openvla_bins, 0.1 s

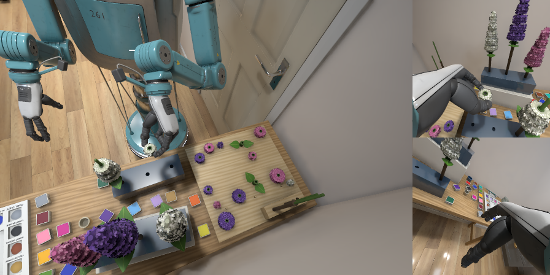R -487 -50 633, -10 44 89, -6 89 -45, 96, tips 15 -12 123, 21 106 124, 4 106 125. L -141 28 517, -48 76 43, -77 -61 21, 15, tips 15 -25 124, 16 -66 125, 7 -45 63. Base. Camera 761, 10 -44 -89

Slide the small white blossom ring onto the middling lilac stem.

128 128 128 128 128 128 255 128 128 128 128 128 128 128 128 128 116 127 118 127 135 140 0 128 128 128 128 128 128 128 128 128 128 128 128
